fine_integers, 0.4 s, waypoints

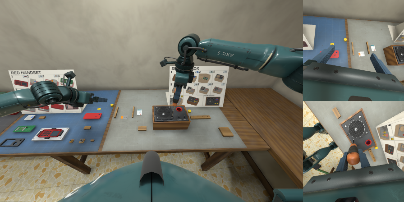R 484 -121 267, -1 2 -100, 96 -27 -1, 31. L 508 297 218, 68 -19 -71, -25 -97 3, 110. Base. Head 0 43. Camera 111 0 570, 73 0 -68, 0 -100 0
48357,-12077,26714,-24840,-18899,-95,3106,50845,29735,21764,27828,-3325,11356,11000,0,0,0,11,7512

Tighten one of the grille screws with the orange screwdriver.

48475,-12163,26314,-27892,-14071,55,2163,50911,29706,21742,27834,-3327,11343,11000,-1,0,0,11,7507
